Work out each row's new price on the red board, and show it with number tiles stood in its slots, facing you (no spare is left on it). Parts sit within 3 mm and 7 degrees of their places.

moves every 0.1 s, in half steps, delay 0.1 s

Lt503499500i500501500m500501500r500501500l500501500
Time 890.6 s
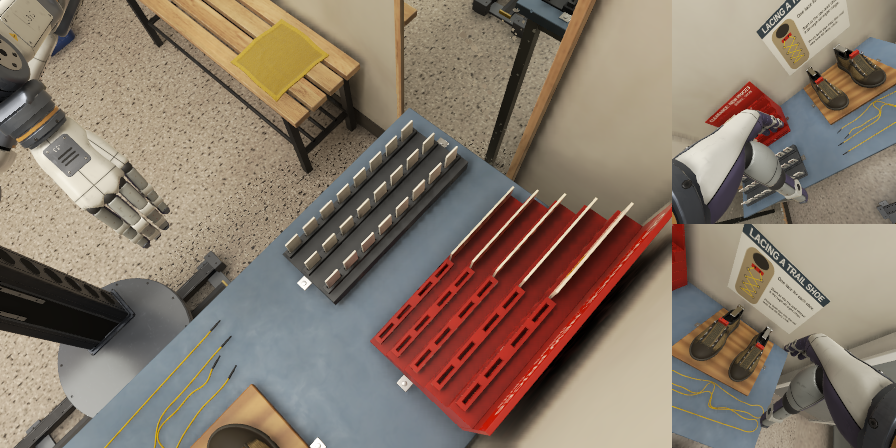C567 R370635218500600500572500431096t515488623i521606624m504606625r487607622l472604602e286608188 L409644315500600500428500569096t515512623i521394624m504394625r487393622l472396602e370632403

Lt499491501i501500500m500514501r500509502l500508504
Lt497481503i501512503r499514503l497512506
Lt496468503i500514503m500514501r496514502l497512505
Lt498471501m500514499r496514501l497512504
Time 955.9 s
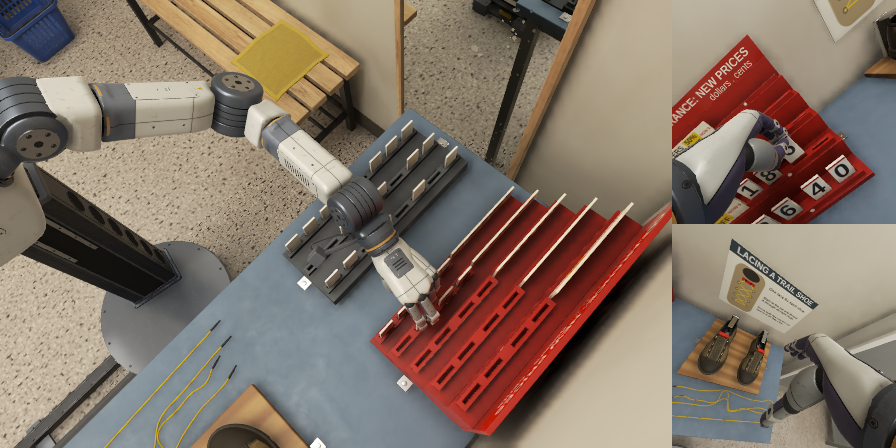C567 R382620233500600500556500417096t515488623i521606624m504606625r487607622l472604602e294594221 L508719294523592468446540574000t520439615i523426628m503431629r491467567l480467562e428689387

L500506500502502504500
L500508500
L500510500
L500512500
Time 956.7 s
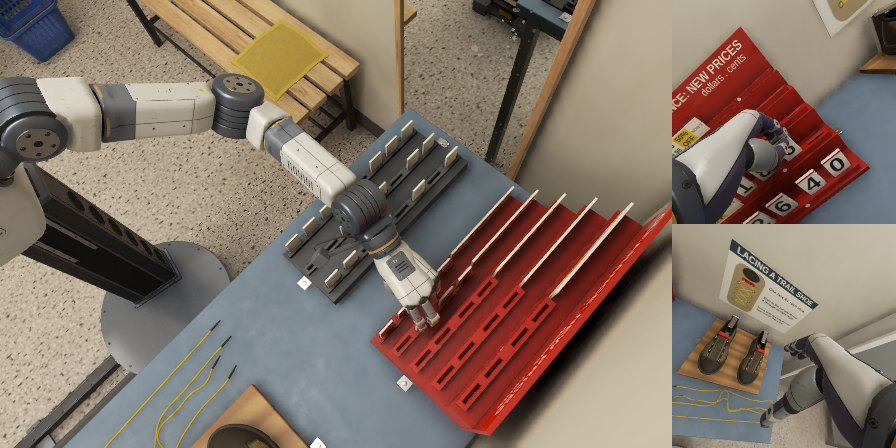C567 R382620233500600500556500417096t515488623i521606624m504606625r487607622l472604602e294594221 L508722294521592468446538575000t520439615i523426628m503431629r491467567l480467562e428689386

hold
hold
Lt498511506i498497500m500497500
hold
Lt498511506m500497500
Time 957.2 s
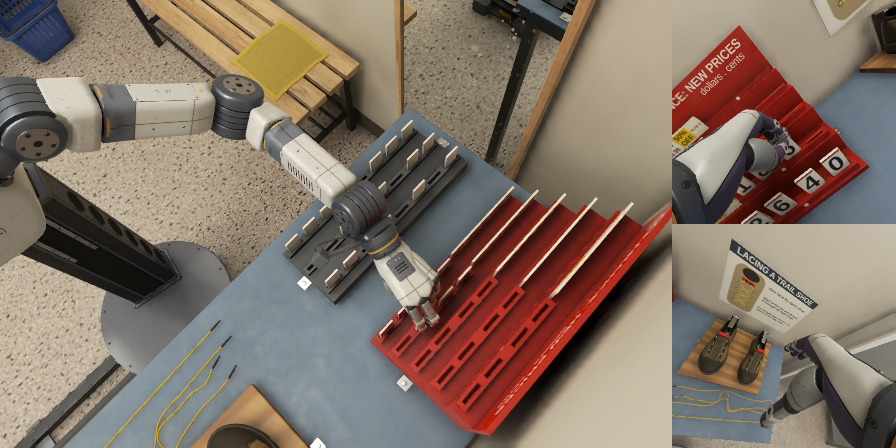C567 R382620233500600500556500417096t515488623i521606624m504606625r487607622l472604602e294594221 L508723294522592468446538575000t519443617i522425628m503430629r491467567l480467562e428690386

Lt497512505i499498500m500497500
Lt498510504i500498500
Lt498506502m501497499
Li500498499
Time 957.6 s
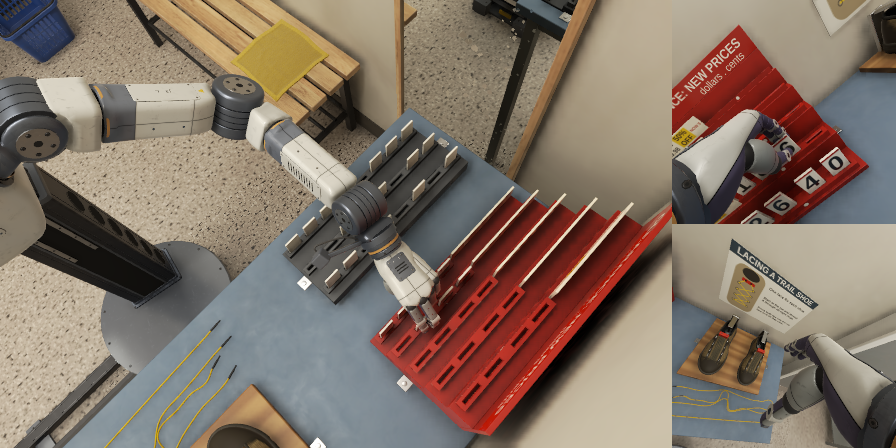C567 R382620233500600500556500417096t515488623i521606624m504606625r487607622l472604602e294594221 L508723294522592468446538575017t516457623i521422628m503426629r491467567l480467562e428690386

Li500498499m501497499
Li500498500
Li500498500m500498499
hold
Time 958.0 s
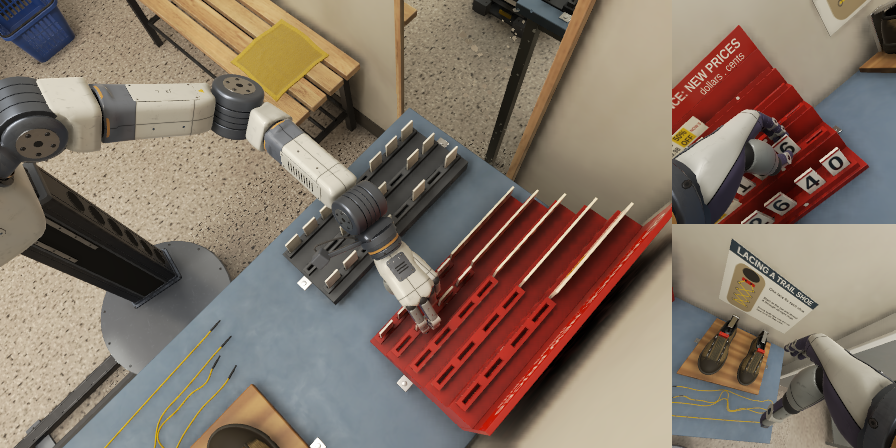C567 R382620233500600500556500417096t515488623i521606624m504606625r487607622l472604602e294594221 L508723294522592468446538575021t516457623i521419628m504423627r491467567l480467562e428690386

Li500498500m500500499
L500498500i500498500m500501499
L500486500t500499500
L500472500m500501499
L498464506
L499462520
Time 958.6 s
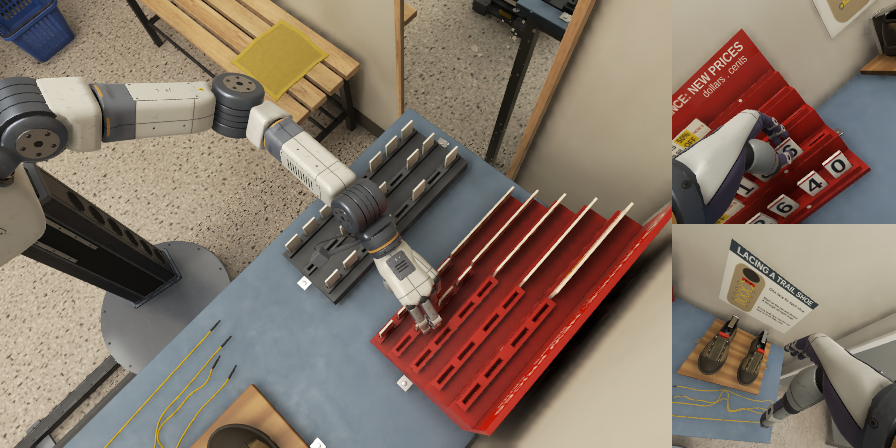C567 R382620233500600500556500417096t515488623i521606624m504606625r487607622l472604602e294594221 L508719294522592468446538575020t516456623i521417628m504424626r491467567l480467562e429688387

L506466550
L514474579
L518486597498500500500
L523492605498500498500
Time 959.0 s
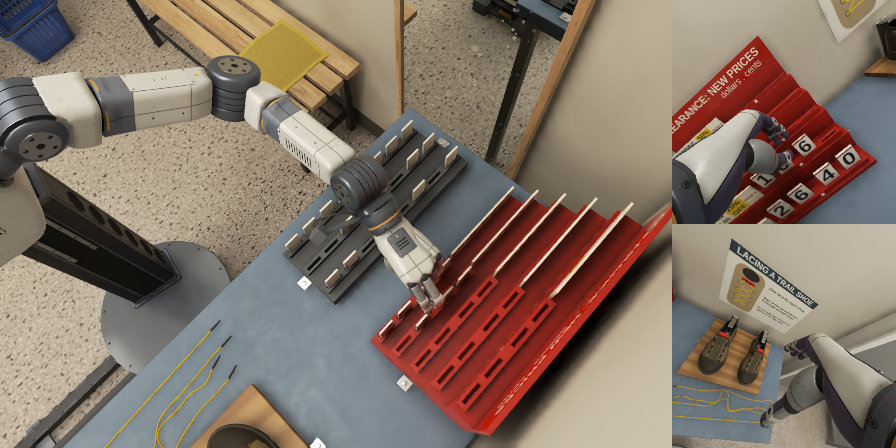C567 R382620233500600500556500417096t515488623i521606624m504606625r487607622l472604602e294594221 L509713306522592468446538575020t516456623i521417628m504424625r491467567l480467562e426683397

L527498609
L527502609500498500500
L527504611500498500500
L527508611498498498500
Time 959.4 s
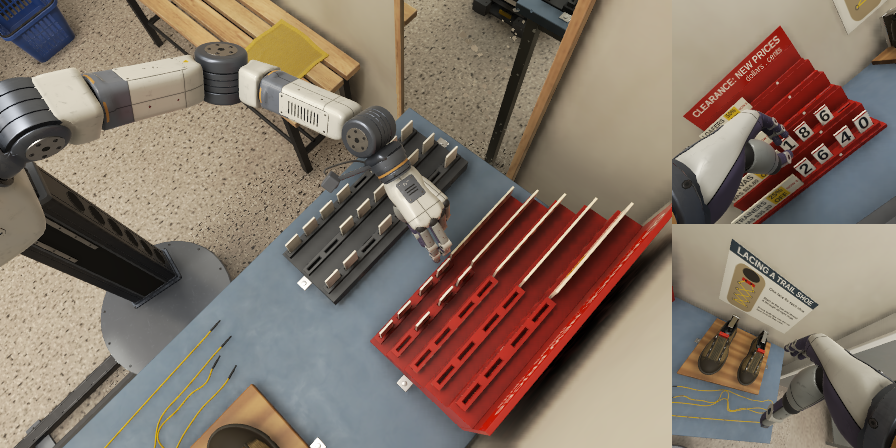C567 R382620233500600500556500417096t515488623i521606624m504606625r487607622l472604602e294594221 L514712326523592467446540574020t516456623i521417628m504424625r491467567l480467562e422684401

L527510611
L527512609
L529512607500498498500
L529516609
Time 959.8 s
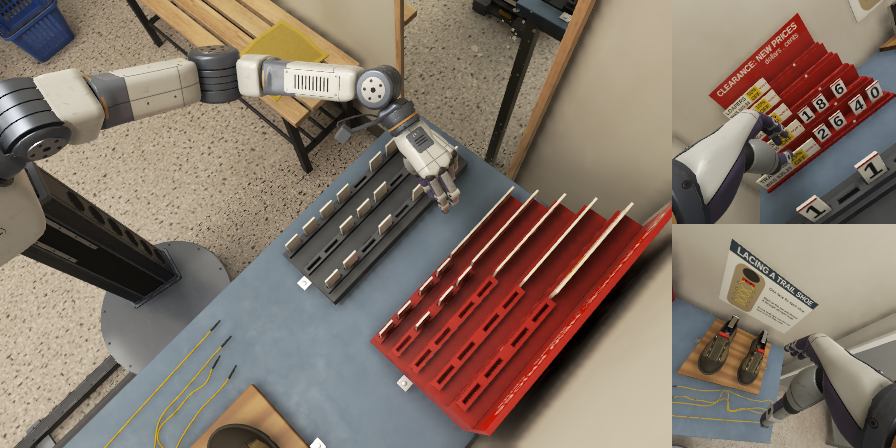C567 R382620233500600500556500417096t515488623i521606624m504606625r487607622l472604602e294594221 L520714352524591466446541573020t516456623i521417628m504424625r491467567l480467562e419686403

L527524607
L527528601
L522534577500500500500
L514538551
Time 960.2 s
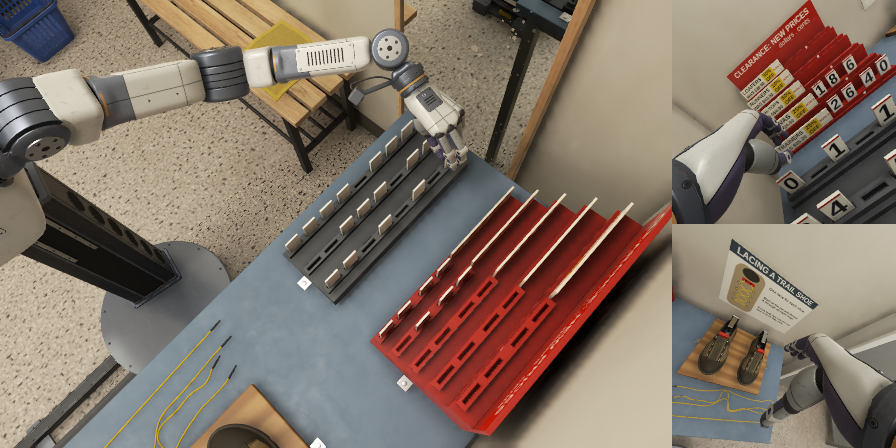C567 R382620233500600500556500417096t515488623i521606624m504606625r487607622l472604602e294594221 L526719374525591466446542573020t516456623i521417628m504424625r491467567l480467562e425682400

L507544526
L502544508
L500536500
L500522500
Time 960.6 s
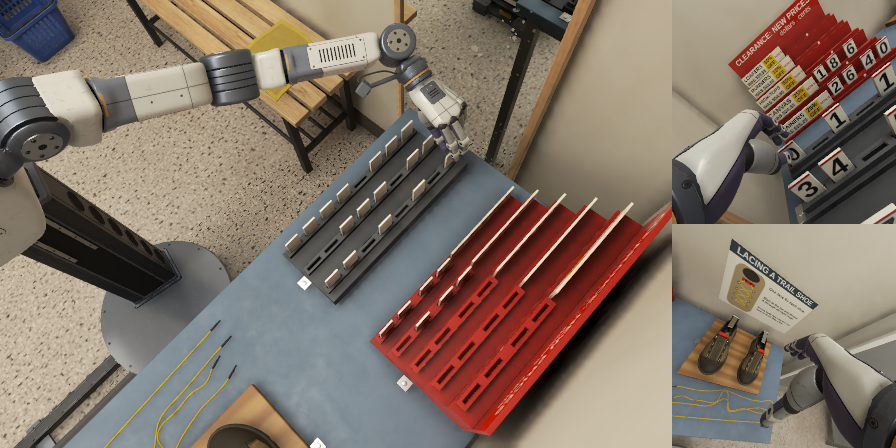C567 R382620233500600500556500417096t515488623i521606624m504606625r487607622l472604602e294594221 L527728378525590465446543573020t516456623i521417628m504424625r491467567l480467562e428682395

L500510500
hold
L500500500
hold
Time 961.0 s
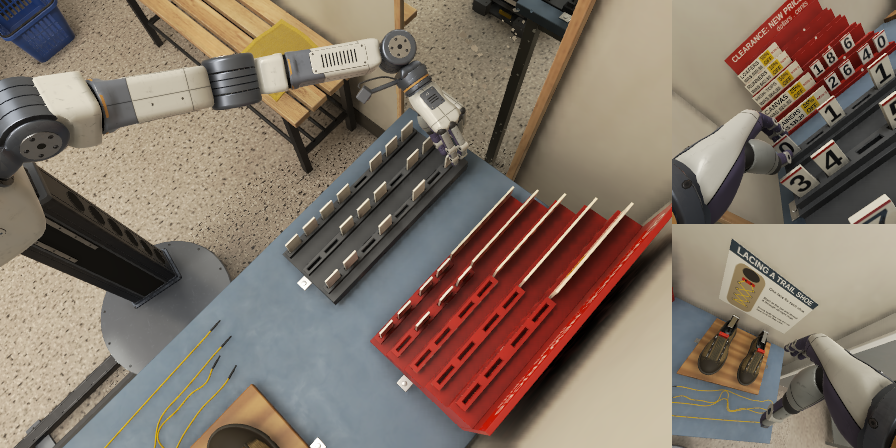C567 R382620233500600500556500417096t515488623i521606624m504606625r487607622l472604602e294594221 L527730379525591466446542573020t516456623i521417628m504424625r491467567l480467562e428682395

Lt502489495i500498499m500503500
Li501506500m499503501
Lt502490496i502503501
Lt502493497i502503501m499503501
Lt501495497i501503501
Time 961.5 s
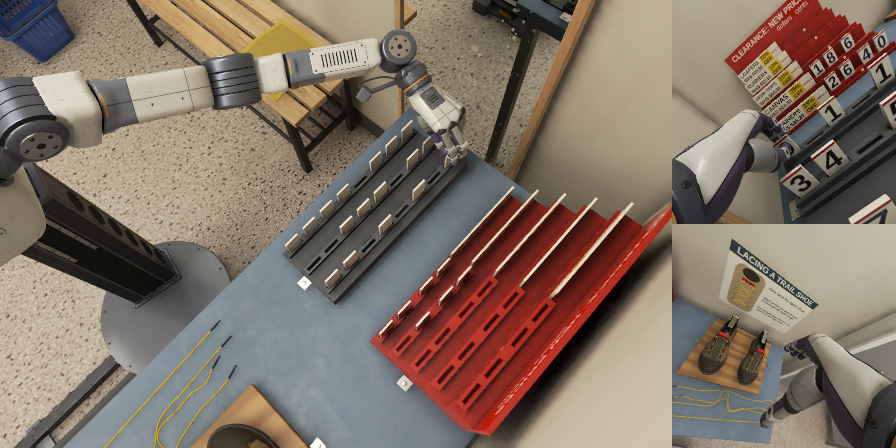C567 R382620233500600500556500417096t515488623i521606624m504606625r487607622l472604602e294594221 L527730379525591466446542573006t518445618i523420628m503428626r491467567l480467562e428682395

Li500505500m500503501
Lt501498498i500506500m500503501
Lt501498498i500506500
Lt501497497i500506500m500503501
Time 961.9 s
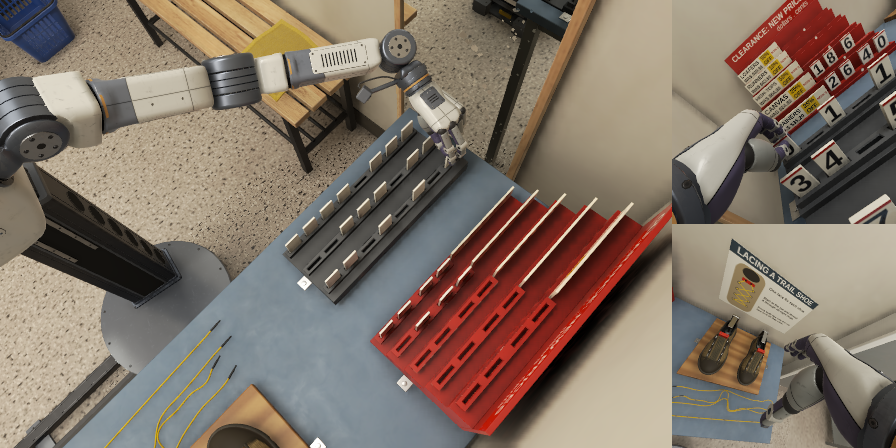C567 R382620233500600500556500417096t515488623i521606624m504606625r487607622l472604602e294594221 L527730379525591466446542573000t519442616i523425629m503431628r491467567l480467562e428682395

Lt501496496i500506499
Lt501495496m501503500
Lt501494496m501503500
Lt501495498m501504500
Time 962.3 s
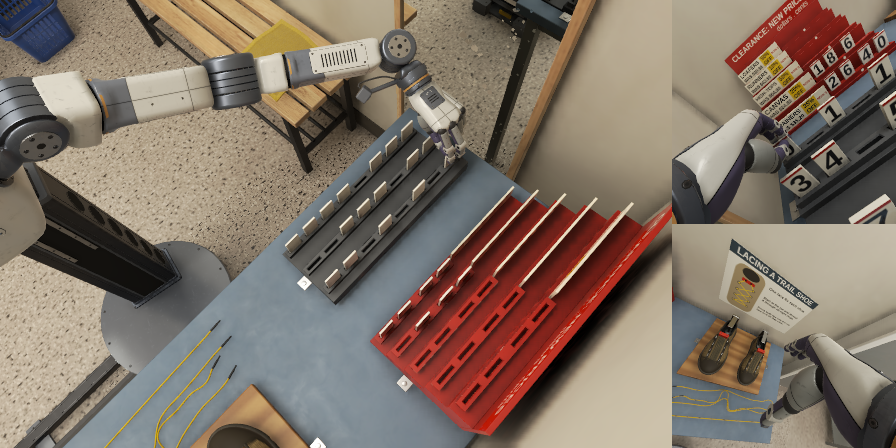C567 R382620233500600500556500417096t515488623i521606624m504606625r487607622l472604602e294594221 L527730379525591466446542573000t520441615i523428628m503432628r491467567l480467562e428682395

L500498500t500496498
L500488500
L500476498
L498466492
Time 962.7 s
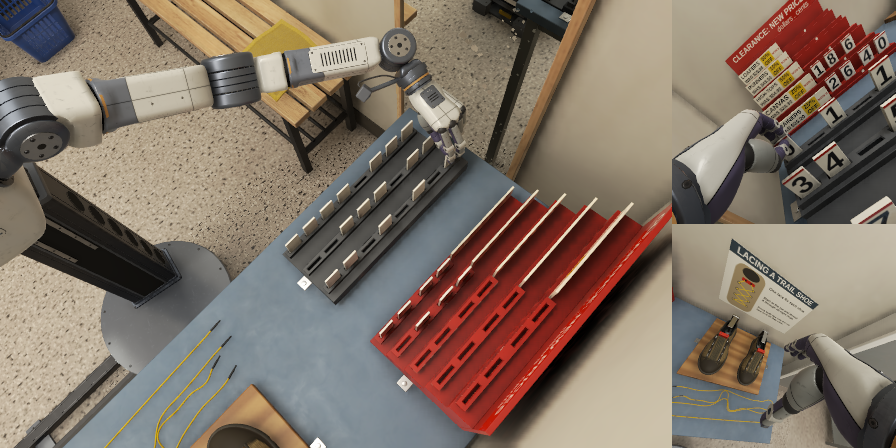C567 R382620233500600500556500417096t515488623i521606624m504606625r487607622l472604602e294594221 L527728378525591466446542573000t520441615i523428628m504433629r491467567l480467562e428682396

L493460480
L484462453e463516530
L475466425e457522530
L468474407e459524522
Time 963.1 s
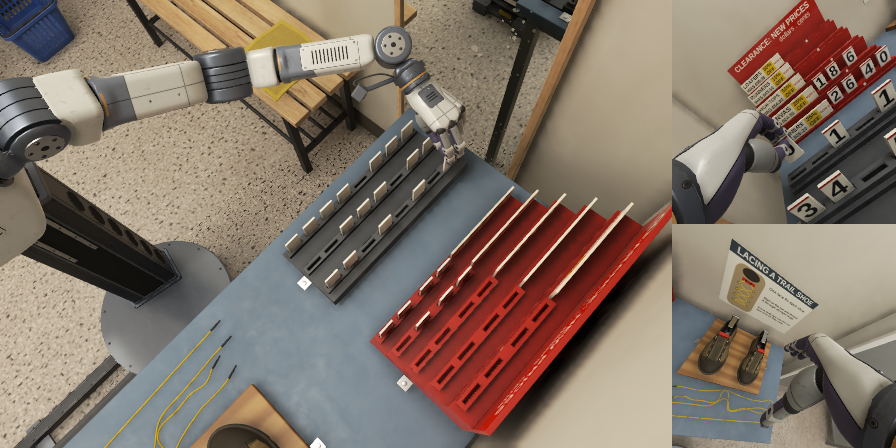C567 R382620233500600500556500417096t515488623i521606624m504606625r487607622l472604602e294594221 L524720369525591466446542573000t520441615i523428628m504433629r491467567l480467562e421685402

L467478399e469520513
L467482395e476514509
L465486397e484510507
L467488399e492504504
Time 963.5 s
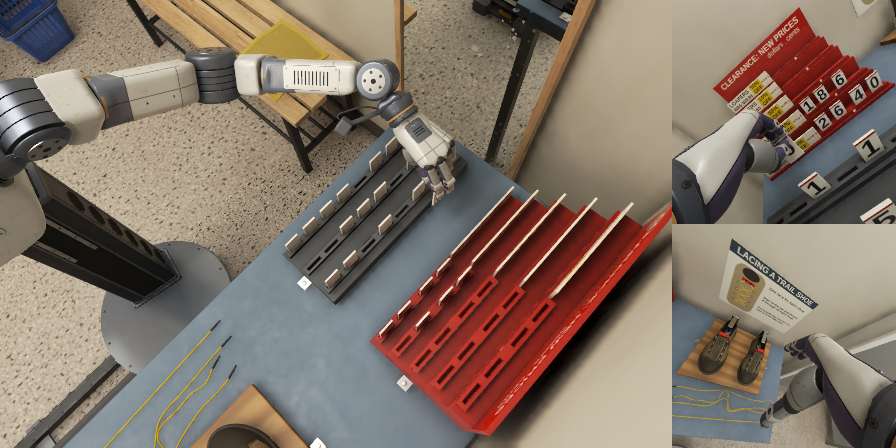C567 R382620233500600500556500417096t515488623i521606624m504606625r487607622l472604602e294594221 L517716348525591466446542573000t520441615i523428628m504433629r491467567l480467562e416688404

L467490397
L467490397
L467492395
L467494393
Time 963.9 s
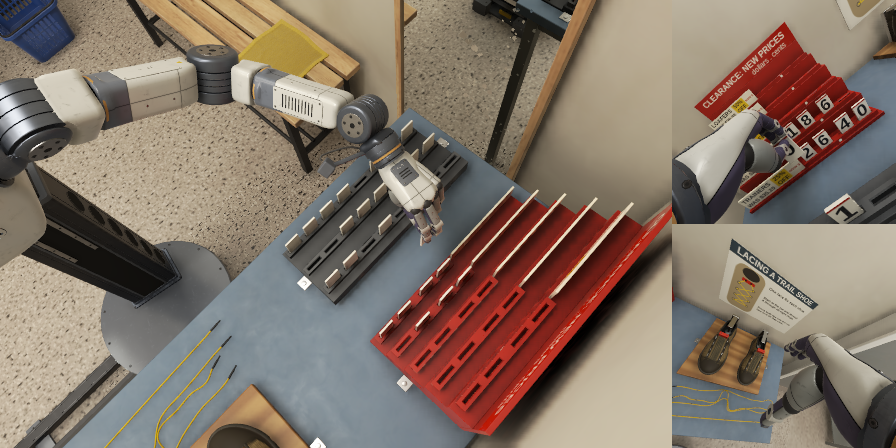C567 R382620233500600500556500417096t515488623i521606624m504606625r487607622l472604602e294594221 L510714326525591466446542573000t520441615i523428628m504433629r491467567l480467562e418687403

L467496397
L469500397
L469502395
L471504397
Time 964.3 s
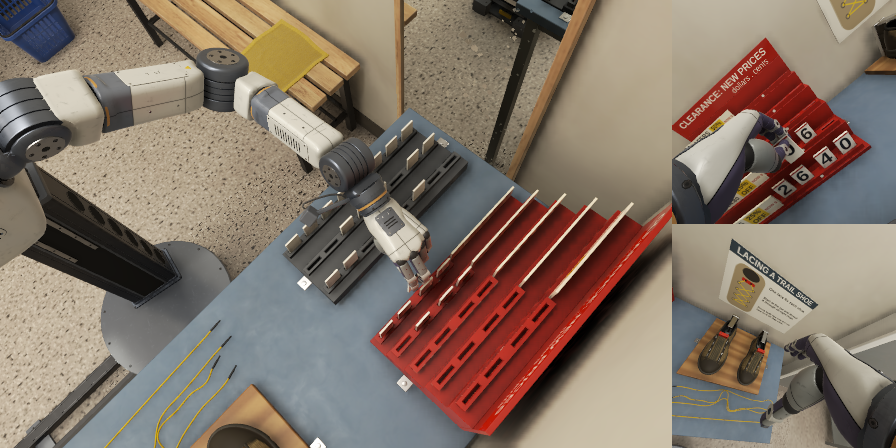C567 R382620233500600500556500417096t515488623i521606624m504606625r487607622l472604602e294594221 L505714307525591466446542573000t520441615i523428628m504433629r491467567l480467562e422686400

L474508405
L480514423
L487514443
L494516464
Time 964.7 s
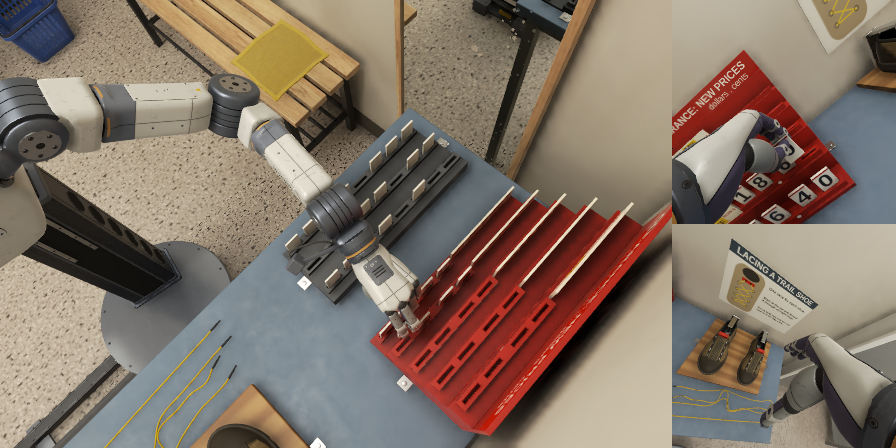C567 R382620233500600500556500417096t515488623i521606624m504606625r487607622l472604602e294594221 L500716287525591466446542573000t520441615i523428628m504433629r491467567l480467562e426693386

L499512480
L502508494
hold
hold
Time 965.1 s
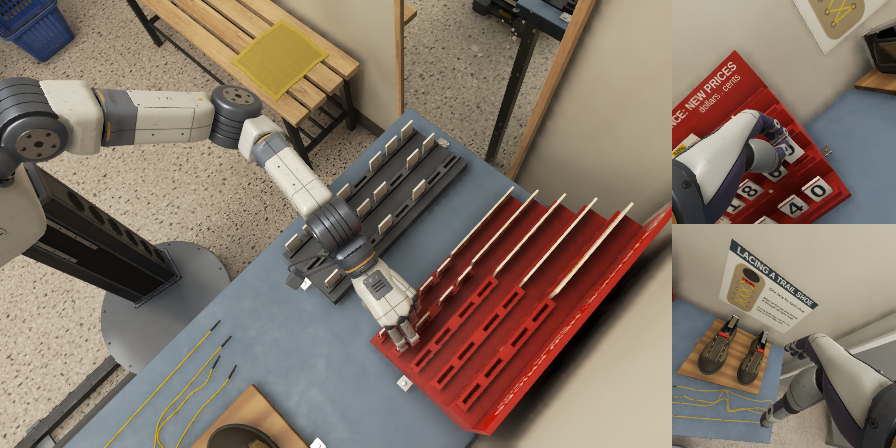C567 R382620233500600500556500417096t515488623i521606624m504606625r487607622l472604602e294594221 L499718284525591466446542573000t520441615i523428628m504433629r491467567l480467562e426694384

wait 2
L500504498502500500500
L500506498504502500500
L500508498504502500500
L500508500
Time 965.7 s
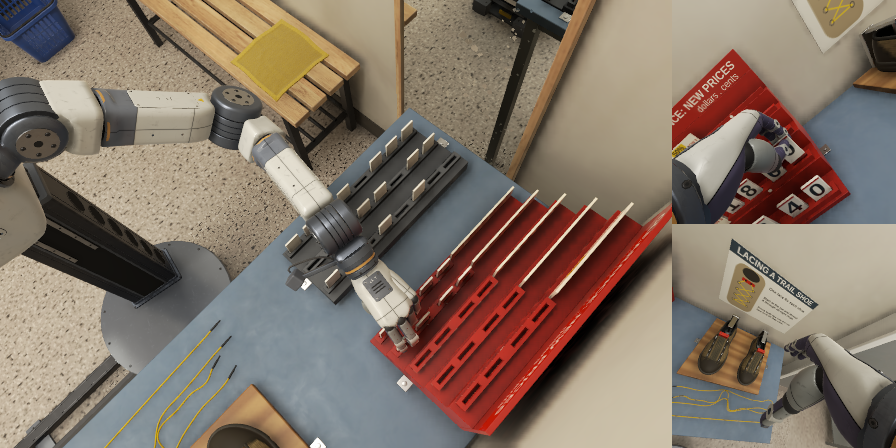C567 R382620233500600500556500417096t515488623i521606624m504606625r487607622l472604602e294594221 L499719284525591467446541574000t520441615i523428628m504433629r491467567l480467562e426694383

L500512500
L500512500
L500512500
L500512500
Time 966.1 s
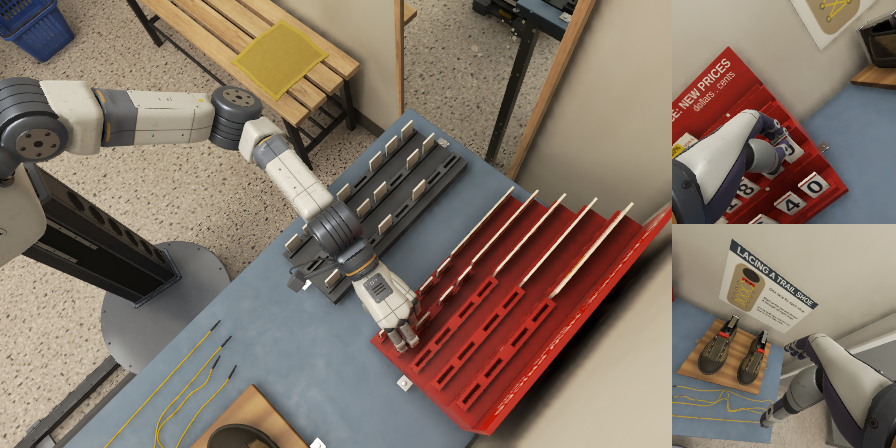C567 R382620233500600500556500417096t515488623i521606624m504606625r487607622l472604602e294594221 L499721284525591468446541574000t520441615i523428628m504433629r491467567l480467562e426695383

L500510500
L500506500
hold
L498502500
